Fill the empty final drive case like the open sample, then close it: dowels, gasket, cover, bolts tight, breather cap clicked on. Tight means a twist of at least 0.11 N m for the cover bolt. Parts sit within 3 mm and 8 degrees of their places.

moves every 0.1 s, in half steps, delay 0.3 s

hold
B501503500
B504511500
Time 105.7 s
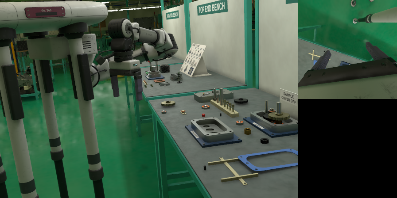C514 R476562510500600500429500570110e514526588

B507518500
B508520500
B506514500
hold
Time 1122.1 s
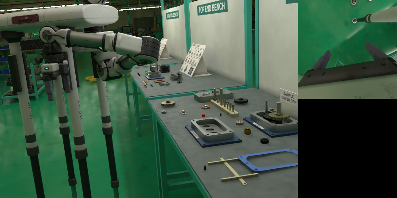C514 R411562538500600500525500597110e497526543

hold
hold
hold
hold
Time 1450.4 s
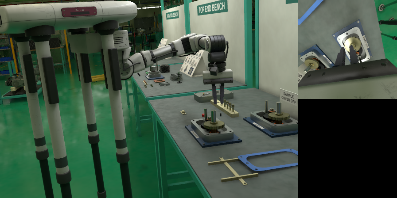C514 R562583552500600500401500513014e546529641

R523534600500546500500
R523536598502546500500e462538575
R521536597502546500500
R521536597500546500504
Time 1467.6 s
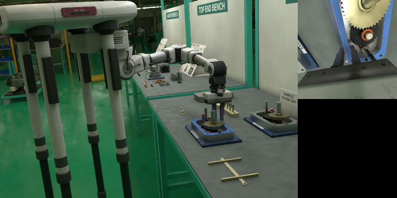C514 R567614584498600496401498483021e534543669

hold
R500472500
R500442500
R501424504e493468503
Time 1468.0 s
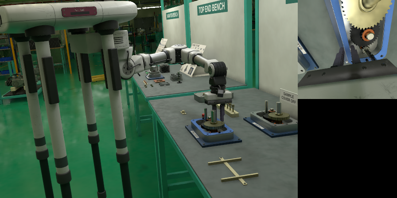C514 R567615584498600496401498483021e534544669

R503418515500500500503e488468508
R509424540
R512440567502500500504
R515470588
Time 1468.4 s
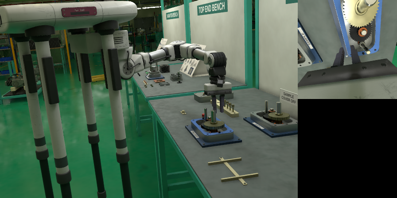C514 R568602585498600496401498483021e534539670

R519492601
R520504605
R520506607502498498505
R518508607
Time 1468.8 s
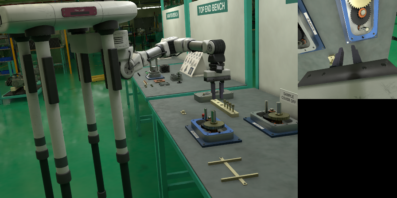C514 R570591600498600496401498483025e526533678

R518508605
R520508605
R520508607502498500504
R520508607
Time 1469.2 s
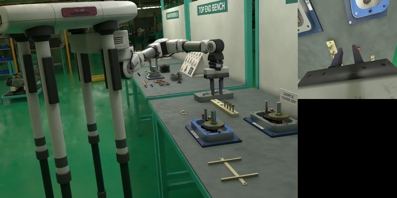C514 R574593626499600497402498482030e511536692

R520508607
R518506605
R518506605502498498505
R520508605
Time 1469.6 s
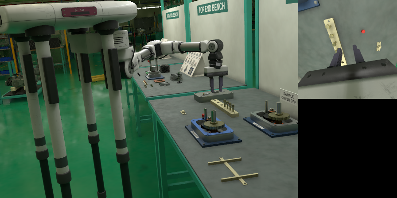C514 R578594647499600497402498482034e503537696

R520508607
R520508607502500500500
R520506607502498500504
R520506605502498498500
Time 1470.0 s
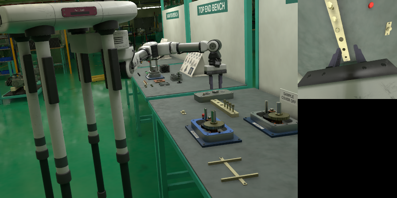C514 R582596673499600498402499481039e496539700

R520506605
R520506607
R518508605502498500505
R518508605504498501500
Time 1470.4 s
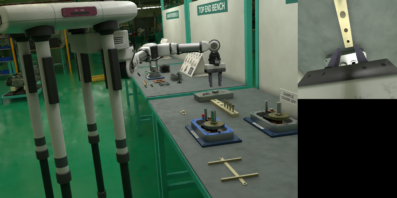C514 R586597696499600498402499480043e496541700

R519510599
R514522572502500498500
R509534540
R505526517
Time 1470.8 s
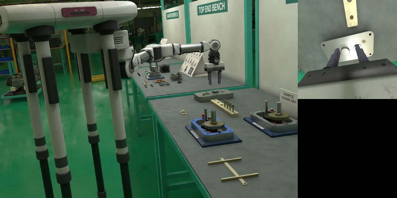C514 R589599719499600499402499479048e502543698

hold
hold
hold
hold
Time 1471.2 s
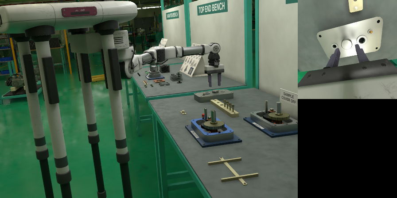C514 R590604724499600500402499479048e505545696

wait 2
R502518498
R503534496
R502540498
R502536498
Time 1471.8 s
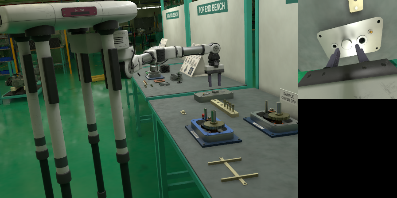C514 R591604724500600500402500479048e505546696

R500526498
R500516500
R500508500
R500504500
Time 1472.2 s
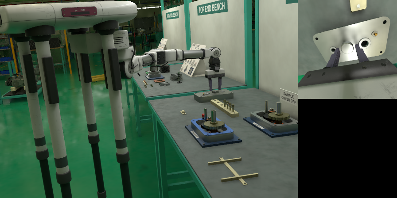C514 R591612724499600500402499479048e505549696

hold
R500500500500500500460
R500500500500500500460
R500500500500500500460
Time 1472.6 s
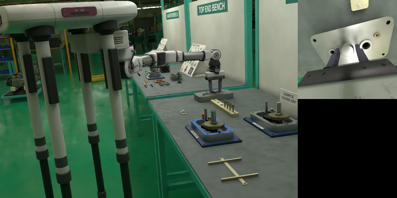C514 R591614724499600500402500479048e505550696

hold
R500500500500500500460
hold
hold
hold
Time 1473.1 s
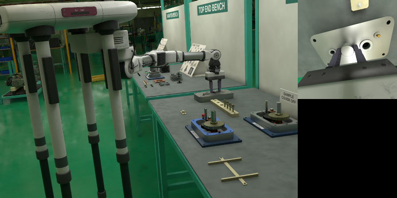C514 R591614724500600500402500479040e505550696

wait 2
R498472498500498500500
R498446489500496500500
R492428464500490500500
R483426434500482500500
R477444411500476500500
R475464402500472500500
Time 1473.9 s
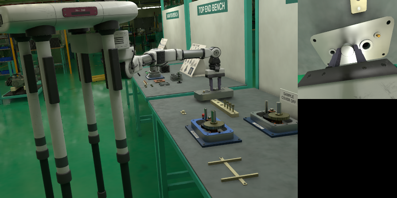C514 R591608722500600500403500477040e504548697

R474474398500472502500e472494511
R474474396498472502500e482494507
R474474396498472500500e487484504
R474472396500472500500e492478501
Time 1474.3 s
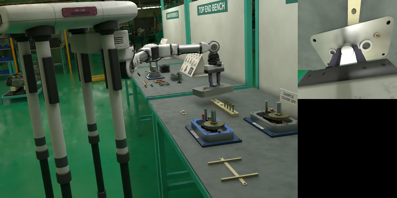C514 R586599703500600501409500458040e496542700

R474472396500472500500e498478498
R476472396498472502500e509480494
R476474396498472502500e512480492
R476474396498472500500e518480489
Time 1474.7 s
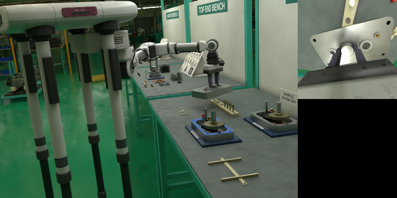C514 R581595681500600501421501439040e493539702

R474472396498472500500e519474487
R474472396498472502500
R474474396500472502500
R476474396500472500500
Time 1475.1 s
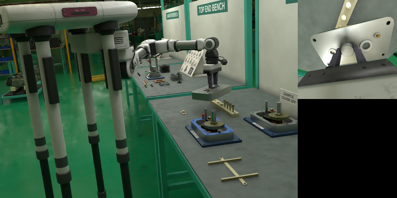C514 R575591656500600501439500421040e496534699

R476472396498472500500
R474472396498472500500
R474474396498474500500
R474476396498474502500
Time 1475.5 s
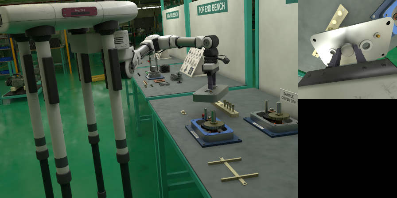C514 R571588637500600501455501411040e501529696

R475474398498472502500
R475474398498472500500
R475474398500472500500e556492447
R474474398500472500500e563510444
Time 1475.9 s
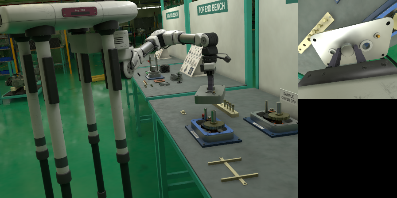C514 R565584614499600501476500403040e511523688

R475476398498472500500
R475480400498474500500e554502435
R477500411498476500500e554522438
R483526426498480502500
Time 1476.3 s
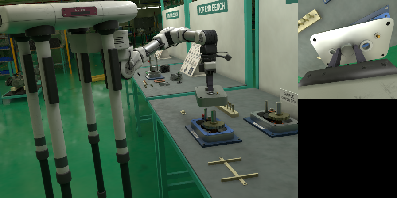C514 R560580592500600501498501400040e523520676

R490544455498488502500
R495544481498496500500
R496526497
hold
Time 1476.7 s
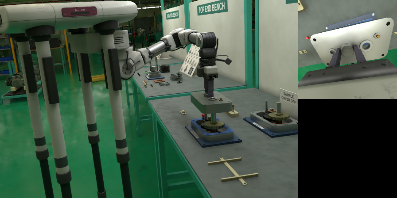C514 R556585573499600501516501401040e536524661

hold
R500492500
hold
hold
hold
